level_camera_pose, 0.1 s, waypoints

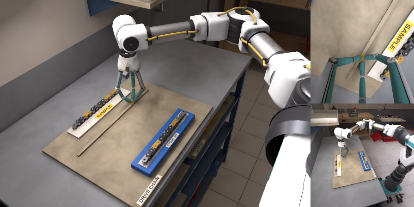R -107 661 801, 0 100 1, -84 -1 55, 10, tips 0 -9 200, 12 7 199, -11 7 200. Base. Camera 694, -2 65 76, 100 3 0
R473665450500600501416499555010t500500500i500500500m500500500 B500500500

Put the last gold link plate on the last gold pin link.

R474662450500600500416500555000t500506498i495497498m507495498
